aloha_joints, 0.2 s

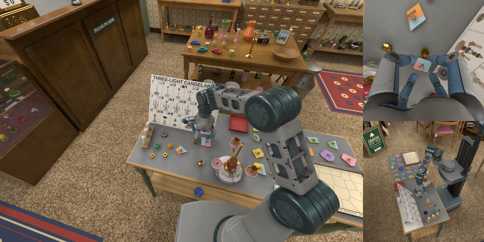R joints 52 -89 41 88 0 51 60, 517 136 93, 0 0 -100, 92 -39 0, 51, tips 0 -35 157, 35 0 158, 0 35 157, -36 0 157. Torso joints 580. Base. Head 8 50. Camera 16 174 788, 64 9 -77, 14 -99 0
[0.900, -1.545, 0.713, 1.536, 0.000, 0.897, 1.050, 0.32, 0.000, -0.035, 0.157, 0.035, 0.000, 0.158, 0.000, 0.035, 0.157, -0.036, 0.000, 0.157, 0.580, 0.000, 0.000, 0.000, 0.141, 0.873]

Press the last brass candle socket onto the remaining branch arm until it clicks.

[0.863, -1.548, 0.763, 1.528, 0.004, 0.852, 1.209, 0.32, 0.000, -0.035, 0.157, 0.036, 0.000, 0.158, 0.000, 0.035, 0.157, -0.036, 0.000, 0.157, 0.580, 0.000, 0.000, 0.000, 0.139, 0.873]
